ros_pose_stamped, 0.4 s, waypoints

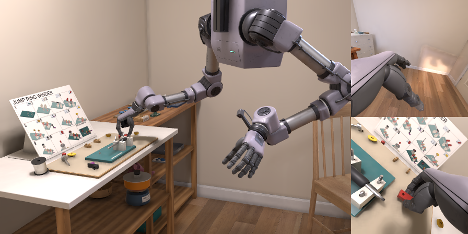R 386 -473 50, 2 -2 -100, 84 -54 3, 15, tips 15 31 124, 22 60 126, 5 60 125, -11 40 61, -27 38 55. L 243 364 165, 72 -6 -69, -24 -95 -17, 96, tips 15 12 123, 26 -105 124, 5 -106 125, -16 -106 122, -40 -102 103. Base. Camera 794 1479 619, -31 -92 -24, -95 33 -2
right_pose: {position: {x: 0.3858, y: -0.4726, z: 0.0496}, orientation: {x: 0.877, y: 0.480, z: 0.007, w: 0.014}}
right_gripper: {position: 0.0145}
right_thumb: {thumb_x: 0.0147, thumb_y: 0.0309, thumb_z: 0.1238}
right_index: {index_x: 0.0216, index_y: 0.0605, index_z: 0.1256}
right_middle: {middle_x: 0.0050, middle_y: 0.0604, middle_z: 0.1255}
right_ring: {ring_x: -0.0114, ring_y: 0.0401, ring_z: 0.0609}
right_little: {little_x: -0.0272, little_y: 0.0379, little_z: 0.0551}
left_pose: {position: {x: 0.2433, y: 0.3644, z: 0.1646}, orientation: {x: -0.907, y: 0.147, z: -0.394, w: 0.032}}
left_gripper: {position: 0.0960}
left_thumb: {thumb_x: 0.0150, thumb_y: 0.0120, thumb_z: 0.1231}
left_index: {index_x: 0.0259, index_y: -0.1054, index_z: 0.1244}
left_middle: {middle_x: 0.0050, middle_y: -0.1062, middle_z: 0.1253}
left_ring: {ring_x: -0.0161, ring_y: -0.1064, ring_z: 0.1217}
left_little: {little_x: -0.0397, little_y: -0.1020, little_z: 0.1032}
base: {forward: 0.0000, left: 0.0000, turn_left: 0.000}

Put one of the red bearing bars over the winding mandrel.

right_pose: {position: {x: 0.4051, y: -0.4241, z: 0.1213}, orientation: {x: 0.711, y: 0.692, z: 0.043, w: 0.115}}
right_gripper: {position: 0.0000}
right_thumb: {thumb_x: 0.0168, thumb_y: 0.0521, thumb_z: 0.1167}
right_index: {index_x: 0.0206, index_y: 0.0483, index_z: 0.1215}
right_middle: {middle_x: 0.0050, middle_y: 0.0501, middle_z: 0.1213}
right_ring: {ring_x: -0.0114, ring_y: 0.0411, ring_z: 0.0573}
right_little: {little_x: -0.0272, little_y: 0.0389, little_z: 0.0525}
left_pose: {position: {x: 0.2430, y: 0.3636, z: 0.1643}, orientation: {x: -0.907, y: 0.147, z: -0.394, w: 0.032}}
base: {forward: -0.0001, left: 0.0000, turn_left: 0.000}
